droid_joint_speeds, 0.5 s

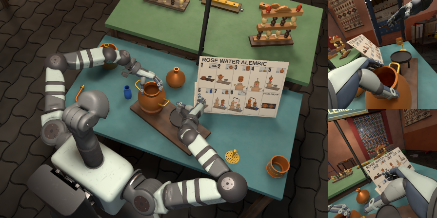R joints 143 52 51 138 35 38 42, 502 -108 287, 48 79 -38, 84 -54 -3, 81, tips 13 -10 103, 18 89 104, 3 90 105, -11 90 102. L joints 110 47 65 92 24 -38 -59, 517 97 167, -34 -46 -82, -67 73 -13, 72, tips 14 2 105, 19 -83 105, 2 -83 106, -13 -80 103. Torso joints 593. Base. Camera -186 -435 1427, 44 29 -85, 57 -82 1

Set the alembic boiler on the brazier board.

[0.00, 0.00, 0.00, -0.01, 0.00, 0.00, -0.01, 0.00, 0.000, 0.000, 0.000, 0.000, 0.000, 0.000, 0.000, 0.000, 0.000, 0.000, 0.000, 0.000, -0.03, -0.01, -0.04, -0.01, -0.05, 0.01, -0.01, 0.29, -0.001, 0.037, 0.004, 0.000, -0.015, -0.001, -0.003, -0.016, 0.001, -0.002, -0.019, 0.002, -0.001, 0.000, 0.000, 0.000]
